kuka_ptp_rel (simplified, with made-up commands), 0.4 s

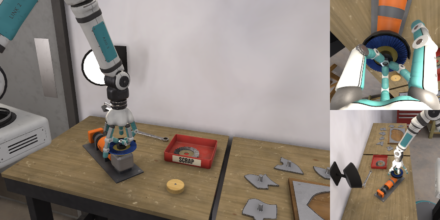R joints 11 33 125 1 23 57, 471 -77 985, 0 0 -100, 37 -93 0, 16, tips 0 -16 132, 89 -29 145, 10 13 131, -9 13 131, -89 -29 145. Torso joints 852. Base. Camera -221 -683 1480, 80 47 -37, 51 -86 0

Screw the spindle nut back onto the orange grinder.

PTP_REL {A1 -0.05, A2 0.07, A3 -0.05, A4 -0.19, A5 -0.10, A6 45.75}
GRIP(1.0)
